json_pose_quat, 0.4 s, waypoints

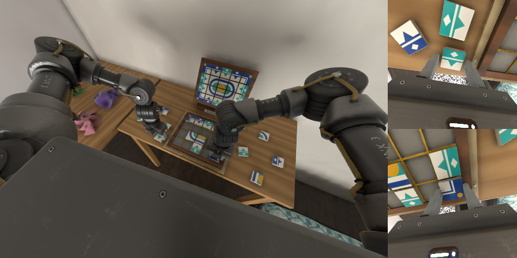R 366 -7 820, 0 0 -100, -9 -100 0, 47. L 382 313 806, 0 0 -100, -16 -99 0, 58. Base. Camera 116 23 1416, 51 17 -85, 33 -95 0
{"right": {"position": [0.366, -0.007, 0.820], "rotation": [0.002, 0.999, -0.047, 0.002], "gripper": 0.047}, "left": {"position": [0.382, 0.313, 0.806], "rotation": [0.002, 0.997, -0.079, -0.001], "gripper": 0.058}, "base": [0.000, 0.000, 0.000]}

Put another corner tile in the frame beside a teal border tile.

{"right": {"position": [0.365, -0.007, 0.814], "rotation": [0.002, 0.999, -0.048, 0.001], "gripper": 0.058}, "left": {"position": [0.382, 0.312, 0.799], "gripper": 0.041}}
